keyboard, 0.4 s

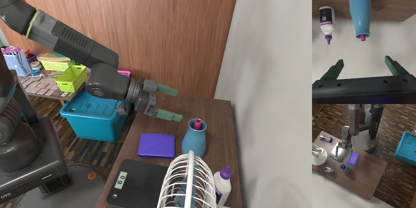R 56 381 460, 93 37 3, -3 0 100, 110. Camera 639, 0 64 77, 100 1 0

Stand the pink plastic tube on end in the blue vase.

esc
